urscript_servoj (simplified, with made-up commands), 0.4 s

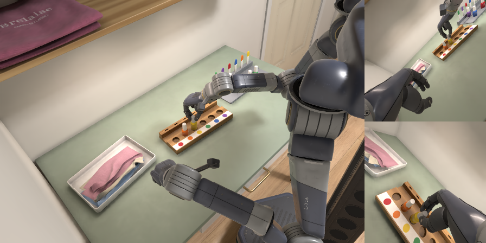R joints 2 29 -49 84 -7 -77 49, 524 7 93, 4 0 -100, 100 -1 4, 8, tips 15 34 124, 23 58 125, 6 57 125, -10 43 56, -22 42 51. L joints 106 40 -82 108 69 -76 -39, 393 349 158, 8 -4 -100, -86 50 -9, 21, tips 15 -28 124, 23 -65 125, 6 -65 125, -10 -40 66, -21 -39 59. Torso joints 615. Base. Camera 64 702 895, 43 -57 -70, -84 -53 -8
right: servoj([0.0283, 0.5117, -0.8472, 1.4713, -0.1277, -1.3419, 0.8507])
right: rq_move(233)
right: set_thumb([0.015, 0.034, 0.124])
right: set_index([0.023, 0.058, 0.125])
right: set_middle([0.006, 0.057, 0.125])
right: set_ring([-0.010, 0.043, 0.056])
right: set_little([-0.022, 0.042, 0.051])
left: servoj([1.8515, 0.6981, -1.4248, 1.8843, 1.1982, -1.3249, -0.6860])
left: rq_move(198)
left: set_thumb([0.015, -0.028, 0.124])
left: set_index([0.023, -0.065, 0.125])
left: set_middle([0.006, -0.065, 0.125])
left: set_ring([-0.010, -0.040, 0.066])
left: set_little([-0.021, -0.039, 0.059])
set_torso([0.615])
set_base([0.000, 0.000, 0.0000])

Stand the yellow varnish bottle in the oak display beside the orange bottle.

right: servoj([0.0301, 0.4960, -0.8510, 1.4543, -0.1428, -1.3132, 0.8594])
right: rq_move(255)
right: set_thumb([0.015, 0.047, 0.120])
right: set_index([0.022, 0.051, 0.123])
right: set_middle([0.006, 0.050, 0.122])
right: set_ring([-0.010, 0.044, 0.055])
right: set_little([-0.021, 0.042, 0.051])
left: set_index([0.024, -0.066, 0.125])
set_base([0.000, 0.000, 0.0002])
